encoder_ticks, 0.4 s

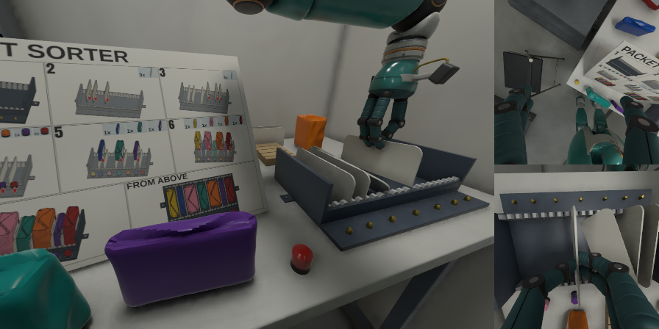R joints 107 25 108 124 83 91 -7, 216 -508 106, -5 12 -99, 48 87 8, 0, tips 0 -6 144, 12 7 146, -12 7 146. L joints 121 58 -65 79 -72 112 -36, 507 169 357, 0 0 -100, 0 -100 0, 126, tips 0 75 145, 12 -74 147, -12 -74 147. Torso joints 448. Base. Head -45 24. Camera 171 -65 204, 65 -64 -41, -71 -71 0
3270,2332,3280,3456,2991,3083,1967,0,0,-6,144,12,7,146,-12,7,146,3419,2704,1305,2948,1227,3326,1636,126,0,75,145,12,-74,147,-12,-74,147,448,0,0,2048,1537,2322

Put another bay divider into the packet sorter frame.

3262,2333,3316,3501,3065,3062,1916,0,0,19,128,12,-16,134,-12,-16,134,3419,2704,1304,2948,1227,3326,1636,126,0,75,145,12,-74,147,-12,-74,147,448,0,0,2048,1538,2322
